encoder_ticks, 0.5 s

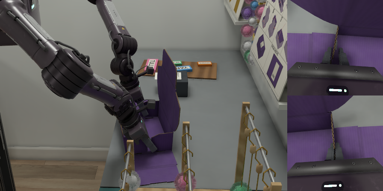R joints 53 38 -104 92 -17 -47 110, 482 -120 26, 52 5 -85, 8 -100 0, 2. L joints 65 30 -111 90 -42 -40 144, 472 116 35, 37 2 -93, 6 -100 0, 20. Torso joints 849. Base. Camera 386 -1223 767, 6 89 -44, 100 -7 -2
2650,2482,860,3100,1857,1512,3305,2,2788,2393,783,3073,1573,1592,3683,20,849,0,0,2048

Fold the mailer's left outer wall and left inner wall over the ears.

2650,2485,852,3104,1869,1510,3298,0,2852,2570,819,3254,1561,1636,3668,2,849,0,0,2048
